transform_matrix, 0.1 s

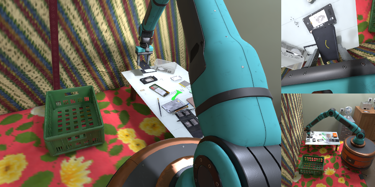R 929 -336 342, -3 0 -100, 10 100 -1, 62. Camera 40 235 903, 66 -43 -62, -48 -87 10
matrix: -0.995 0.098 -0.032 0.929 0.098 0.995 -0.004 -0.336 0.031 -0.007 -0.999 0.342; gripper: 0.062

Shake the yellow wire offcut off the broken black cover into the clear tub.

matrix: -0.995 -0.077 -0.063 0.910 -0.076 0.997 -0.023 -0.407 0.065 -0.018 -0.998 0.343; gripper: 0.053
